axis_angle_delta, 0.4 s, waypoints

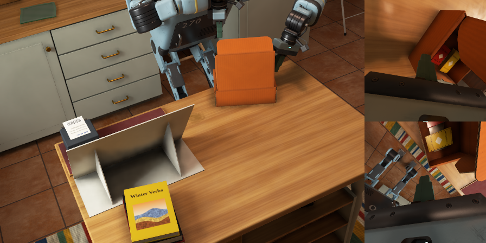R 364 -45 235, 1 -1 -100, 87 -49 1, 0. L 509 130 88, 1 -44 -90, 1 -90 44, 0. Base. Camera 1814 -822 1163, -71 28 -64, 43 90 -9

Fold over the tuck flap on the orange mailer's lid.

right position: -1.0 0.5 -9.5; rotation: 0.46 0.46 -0.76 1.3
left position: 0.1 0.0 -0.8; rotation: 0.99 -0.11 0.11 0.6
